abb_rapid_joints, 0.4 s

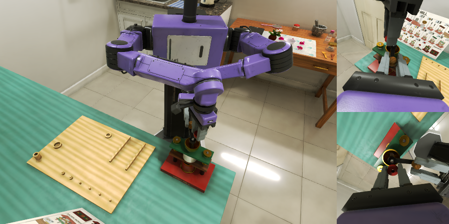R joints 101 9 86 71 -43 -111 -14, 541 16 1034, 0 0 -100, -93 -36 0, 29. L joints 104 14 65 126 -113 -121 -18, 476 -1 1015, 94 1 -34, 1 -100 0, 22. Torso joints 758. Base. Camera 978 -98 1553, -72 1 -69, 0 100 2
T_ROB_R: MoveAbsJ [101.4,9.4,85.8,71.0,-42.6,-111.2,-13.8], vmax, fine, tool0;
T_ROB_R: g_MoveTo 28.5;
T_ROB_L: MoveAbsJ [104.2,14.4,64.7,126.2,-113.3,-120.9,-17.5], vmax, fine, tool0;
T_ROB_L: g_MoveTo 22.3;
Set_torso [758.2];
Set_base [0.0,0.0,0.0];

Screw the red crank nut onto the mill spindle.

T_ROB_R: MoveAbsJ [101.4,11.6,85.4,72.0,-42.7,-111.1,-15.2], vmax, fine, tool0;
T_ROB_R: g_MoveTo 18.8;
T_ROB_L: MoveAbsJ [104.2,14.4,64.6,126.3,-113.3,-120.9,-17.5], vmax, fine, tool0;
Set_base [0.2,0.1,0.0];
